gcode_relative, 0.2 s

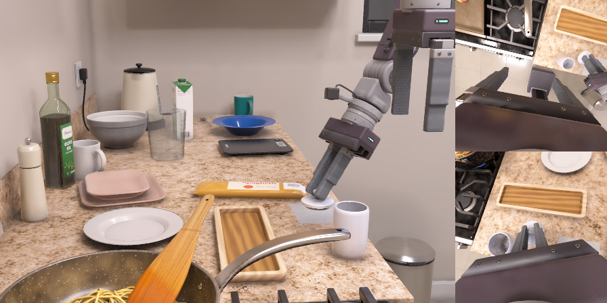R 560 27 102, 53 22 -82, 39 -92 0, 17. L 484 279 299, 0 0 -100, 0 -100 0, 110. Camera 802 1035 447, -6 -97 -25, -100 7 0

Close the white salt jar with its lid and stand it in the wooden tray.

T1 G91 G1 X-15.7 Y23.9 Z32.3 A0.0 B-0.1 C3.1 S0.0
